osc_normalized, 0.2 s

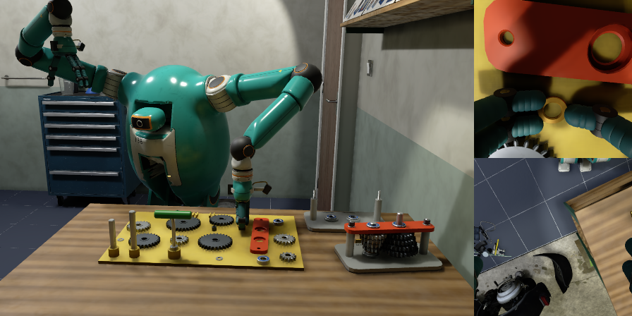R 314 -198 402, 0 0 -100, 0 100 0, 126, tips 0 -75 146, 12 74 147, -12 74 147. L 298 441 8, 1 1 -100, 91 41 1, 16, tips 0 18 129, 12 -14 130, -12 -15 130. Base. Camera 1348 933 507, -87 -42 -24, -44 90 1

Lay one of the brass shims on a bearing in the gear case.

[0.000, 0.000, 0.000, 0.000, 0.000, 0.000, -1.00, 0.000, 0.000, 0.000, 0.000, 0.000, 0.000, 0.000, 0.000, 0.000, -0.001, -0.001, 0.032, 0.000, 0.000, 0.000, 0.99, 0.000, 0.000, 0.000, 0.000, 0.000, 0.000, 0.000, 0.000, 0.000, 0.000, 0.000, 0.000]
